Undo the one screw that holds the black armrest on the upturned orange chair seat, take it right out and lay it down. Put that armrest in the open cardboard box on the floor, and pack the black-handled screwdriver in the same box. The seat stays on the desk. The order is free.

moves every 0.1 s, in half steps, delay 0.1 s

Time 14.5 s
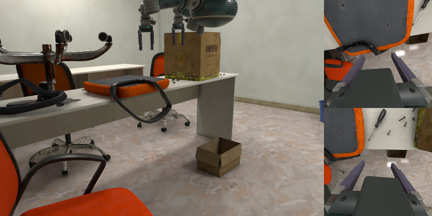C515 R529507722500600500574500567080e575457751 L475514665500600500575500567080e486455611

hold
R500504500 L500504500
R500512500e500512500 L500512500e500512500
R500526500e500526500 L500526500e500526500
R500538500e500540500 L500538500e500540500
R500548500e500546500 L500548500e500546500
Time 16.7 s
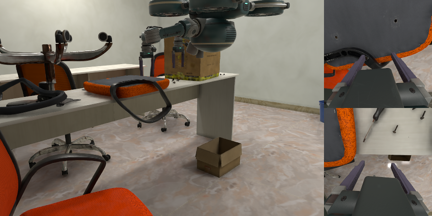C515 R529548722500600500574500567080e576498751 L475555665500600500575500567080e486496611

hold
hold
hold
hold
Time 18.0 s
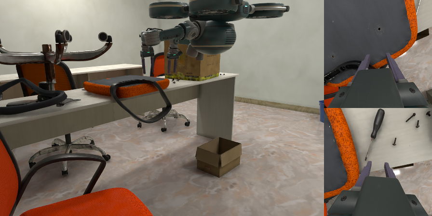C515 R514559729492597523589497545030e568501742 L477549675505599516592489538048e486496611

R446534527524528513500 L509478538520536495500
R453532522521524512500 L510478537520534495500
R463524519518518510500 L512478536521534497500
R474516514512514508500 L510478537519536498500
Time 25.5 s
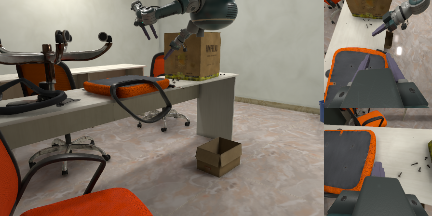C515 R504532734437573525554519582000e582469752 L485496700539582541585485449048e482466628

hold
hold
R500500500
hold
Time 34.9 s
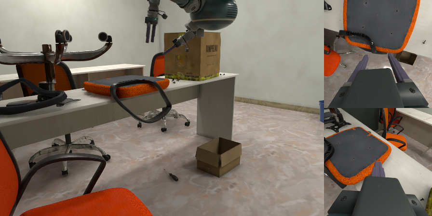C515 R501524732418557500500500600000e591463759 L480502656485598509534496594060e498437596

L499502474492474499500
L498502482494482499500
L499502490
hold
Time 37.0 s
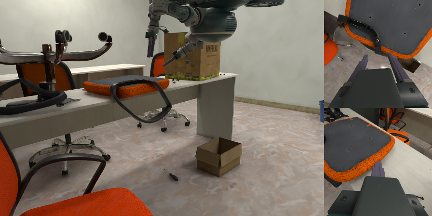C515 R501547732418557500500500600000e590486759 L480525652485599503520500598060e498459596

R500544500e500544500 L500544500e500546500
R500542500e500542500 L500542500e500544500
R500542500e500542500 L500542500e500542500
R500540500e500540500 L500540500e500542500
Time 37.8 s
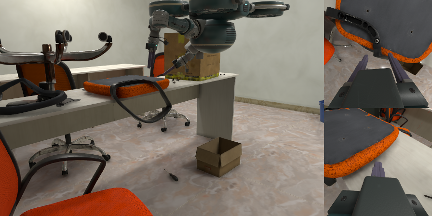C515 R501563732418557500500500600000e590502759 L480542652485599503520500598060e498476596

R500538500e500540502 L500538500e500544500
R500530500e500532502 L500530500e502540500
R500516500e500516502 L498516500e502524498
Re498506500
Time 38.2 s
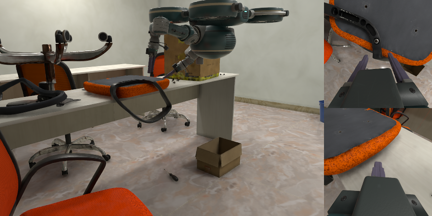C515 R501570732418557500500500600000e590509759 L480548652484599503520500598060e498483596

L500500500
hold
hold
hold
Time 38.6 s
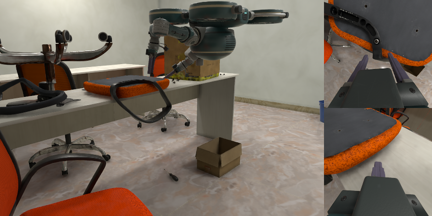C515 R501570732418557500500500600000e590509759 L480548652485599503520500598060e498483596

R491504493 L498518500
R484506486500502498500 L494534501
R486506486 L492546501
R493502493 L492548501
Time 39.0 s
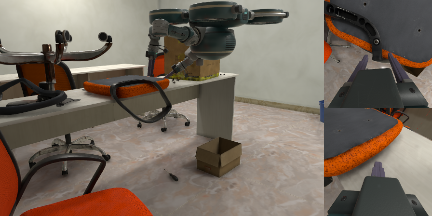C515 R498571730418558501501500600000e587509757 L479554652485599503520500598060e497484596

L496544502
L496536502
L496520502
L498508500
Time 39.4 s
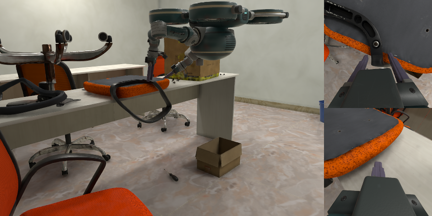C515 R498571730418558501501500600000e587509757 L478561653485599503520500598060e495486598

hold
L502500500500500500460
L500500500500500500460
L500500500500500500460
L500500500500500500460
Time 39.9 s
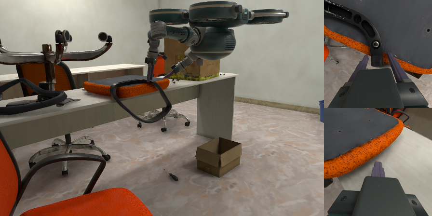C515 R498571730418558501501500600000e587509757 L478561653485599503520500598049e495486598

L500500500500500500460
L502500502500500500462
hold
hold
hold
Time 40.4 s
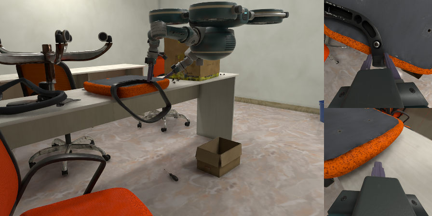C515 R498571730418558501501500600000e587509757 L478561652484599503520500598038e495486598

hold
R500500500
R498500498
R496500498
R495500495
R495500495
R495500495
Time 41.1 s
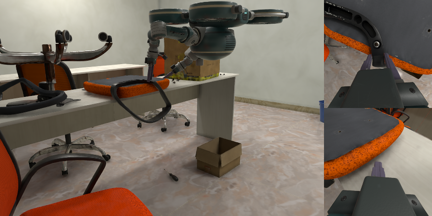C515 R497571729418558501501500600000e586509757 L478561652484599503520500598038e495486598

R495500495
R495500495
R494500497
R494500497
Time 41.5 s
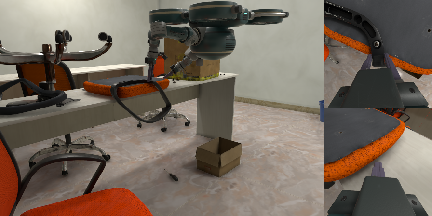C515 R496571728418558501501500600000e585510756 L478561652484599503520500598038e495486598

R495500495
R497500496
R497500496
R495500495
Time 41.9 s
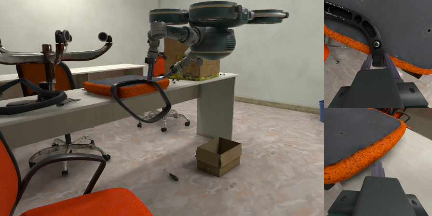C515 R495571727418558501501500600000e584510755 L478561652484599503520500598038e495486598

R495500495
R494500497
R500500502 L500500500
hold
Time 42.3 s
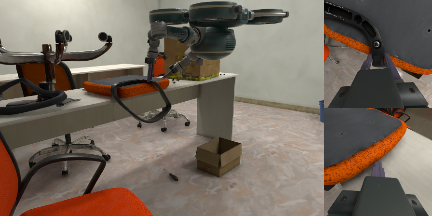C515 R494571727418558501501500600000e583510755 L478561652484599503520500598038e495486598

hold
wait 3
R496500498 L496500500
R491500495500498500500 L492500497500498500500
R483500492 L487500492
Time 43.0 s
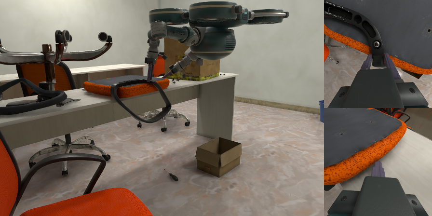C515 R494571727418558501501500600000e583510755 L478561652485599503520500598038e495486598

R475500489 L481500490
R465498486498498502500 L474500485500496502500
R460498481498496502500 L468500482
R454498478 L464500480
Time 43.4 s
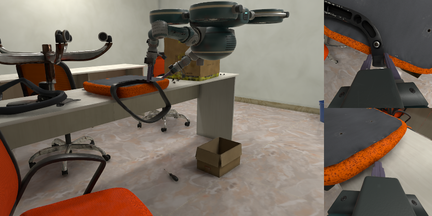C515 R493571727419559500500500600000e581510753 L477561652486599504519499598038e496485597

R451498474500494504500 L462498477497494506500
R449498470 L461498475
R453496468 L465496476
R459496469498496502500 L466496478496496503500
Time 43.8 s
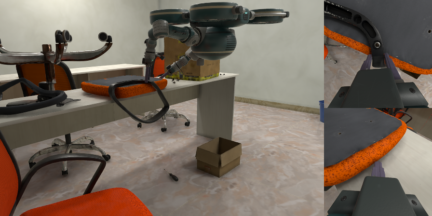C515 R488571726419558499499499600000e577510751 L474562650486599504518498598038e497484596

R461496469 L470494478
hold
R477494477 L484494486
hold
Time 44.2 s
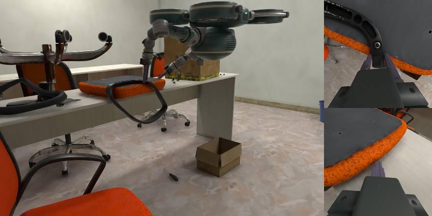C515 R485571725419559499498499600000e575510749 L471562648486599504516499599037e497484596

hold
hold
hold
hold
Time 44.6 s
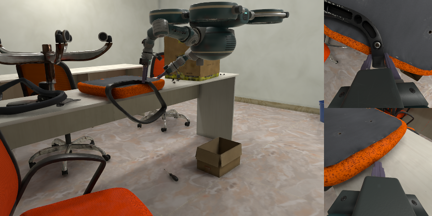C515 R484571724419559499498500600000e575510749 L470562648485599504516499599037e497484596

L493492495
L491490495
hold
hold
hold
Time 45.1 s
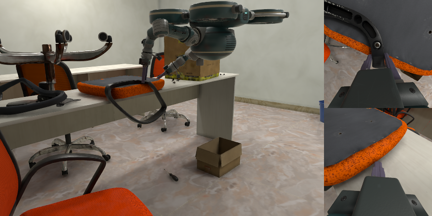C515 R484571723419558498498500600000e575510749 L470562647485599504516499599037e497484596

R489496493 L494490497
R481496488 L491490495
R472496483500496502500 L485490492498498502500
R464496480 L479488489
R458496477 L476488485498498502500
R455496472498496504500 L472488483498496502500
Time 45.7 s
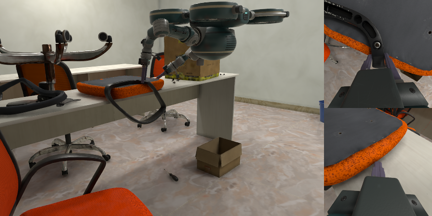C515 R482571723419559498497499600000e572509747 L468562647485599504515499599037e497483596

R449496472498494504500 L468488480
R449496474 L470490482498496502500
R451494474500496504500 L470490482
R451494472498494504500 L470490480498496502500
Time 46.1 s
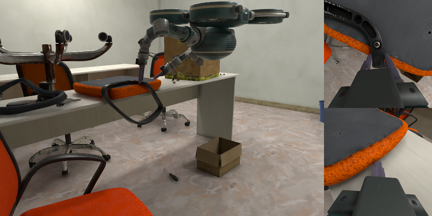C515 R476572720419559496495499600000e567509742 L464562644485599503513499599038e498483596

R449494470 L470490480
R451494472498494504500 L472490483496496502500
R455494470 L474490483
R459494473500494504500 L476490485
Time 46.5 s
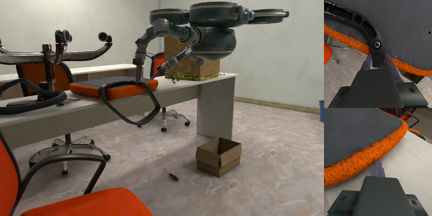C515 R470572718419559495493499600000e563509736 L460562641485599503511499599037e497483596

R463492473 L480490485498498500500
R470492478 L485490488
hold
R484494486 L495490495
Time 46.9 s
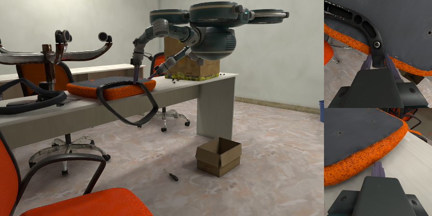C515 R467572716419559493491499600000e561509733 L457562640485599503510499599037e497484596

hold
hold
hold
R489492489
Re498500500 L498488500e502508498
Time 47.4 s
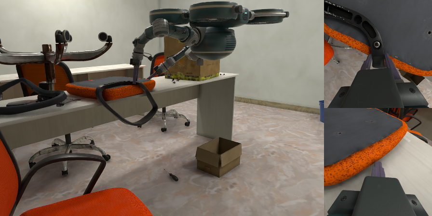C515 R466571716419558494491499600000e561509732 L457562639484599502510499599037e497483596

Re498502504 L498490500e504516497
R489494489e498504504 Le504518497
R492496487e498504502
Re500504500
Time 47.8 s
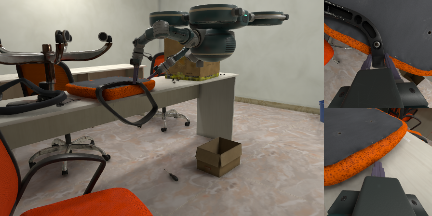C515 R466571716419559494492499600000e561509733 L457562639484599502510499600037e498486595

hold
R489494489
hold
hold
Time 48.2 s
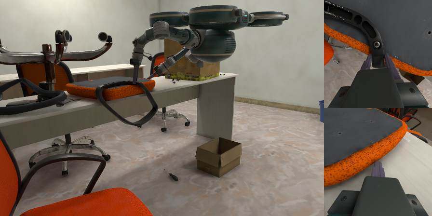C515 R466571716419558494492499600000e561509733 L457562639484599502510499600037e498487595

hold
R488494484
R484492482 L496490498
R481490478496496503500 L496490498498500500500
R479490475 L496488498
R479488473
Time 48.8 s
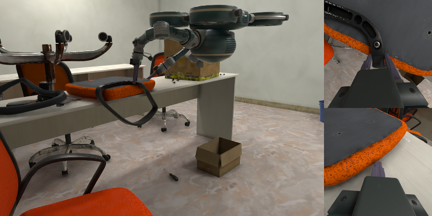C515 R465571716419558494492499600000e560509732 L456561639484599502509500600037e498487595

R479488471 L498490500496502500500
R496498498500500500500 L496498498500500500500
hold
hold
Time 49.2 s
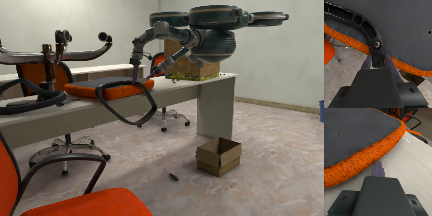C515 R464571715420559494492499600000e559508731 L456562638484599502508499600037e498486595

hold
hold
hold
hold
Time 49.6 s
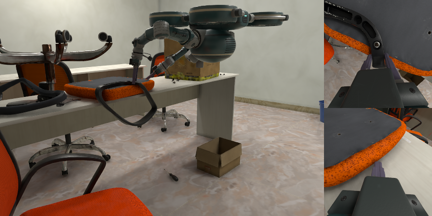C515 R464571715419559494492500600000e559508731 L456562638484599502508499600037e498486595

R494500497500500502500 L496492500
R491500495500498504500 L494490497496500500500
R487498492 L490488497
R483498488500498504500 L489488495
R482496486499498506500 L487488492
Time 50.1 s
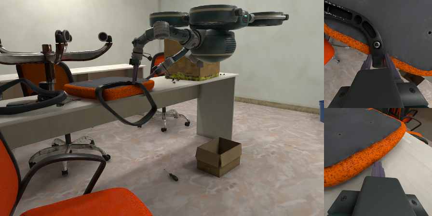C515 R464571715418557493491499600000e559510730 L456562638485599502508500600037e498487596

R480498483 L487488492
R480496481497498506500 L489488493
R480496480 L489490493
R480496480497496506500 L491490493
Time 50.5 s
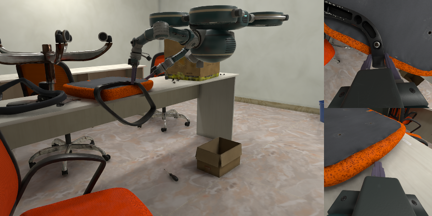C515 R462571714417555493491500600000e559512728 L454562637484599501508500600037e498487596

R481496478499496506500 L491490495
R481496478497496506500 L491490495
R481496476497496506500 L491490495
R481494474497494506500 L491490495
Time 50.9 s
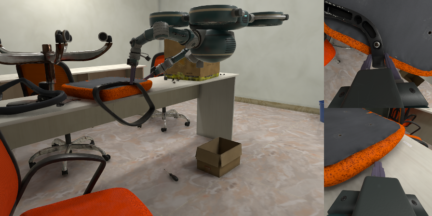C515 R460571713416553492491500600000e558514726 L452562636484599501507500600037e498487596

R481494474497494506500 L492490497
R483494474497494506500 L494490497
L496490500498502500500
R489494476498496504500
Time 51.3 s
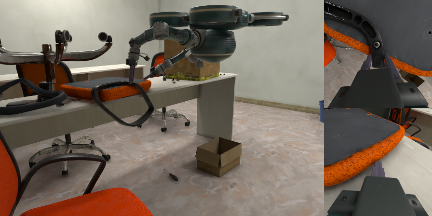C515 R458571712414551491490500599000e558516723 L451562635484599501507500600037e497487596

hold
hold
R512496485 L500490502498502500523
R534492498
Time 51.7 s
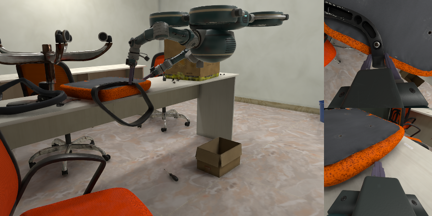C515 R458571712414551492490499600000e559516725 L451562635484599501507500600037e497487596

R566486518
R586484541500498500500 L500490502
R602488542500498496500 L504480500
R612492540501498494500 L513462495498502498500
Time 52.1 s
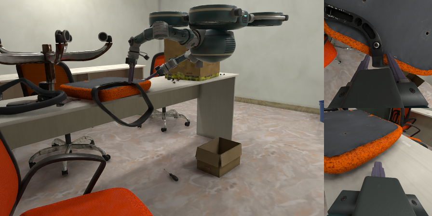C515 R471569716414550490488500599000e572517745 L451560636484599501508500600059e498487596

R617496536501500490500 L536456484497508492500e524484483
R617498532501500488500 L566466472496514485500e538488472
R619502530501500488500 L589488460497522477500e546490467
R621502531501500488500 L602508452495526473500e552490466
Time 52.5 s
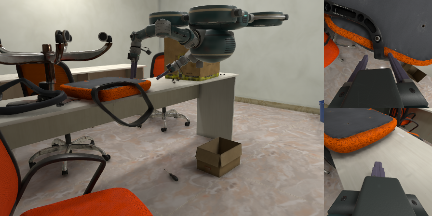C515 R494568723417556490488500599000e589513758 L459552632490599500514502599060e504484591

R621504531502500486500 L606530454495528475500e550494472
R619506528502498484500 L603548464494528479500e546512471
R622514521502496480500 L591570479496530485500e531520480
R624524509503496476500 L575586493499528494500e513518492
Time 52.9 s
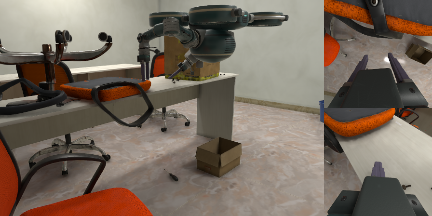C515 R518568729423563491488500599000e607507764 L479559624505600497533501594060e513485585

R623534497503494472500 L564594502500526498500e498510498
R622540489504492468500 L560596507500524502500e481512506
R619550484504492466500e555498495 L556598517502524502500e462522518
R613560479504494466500e554528490 L555596527502524502500e445534524
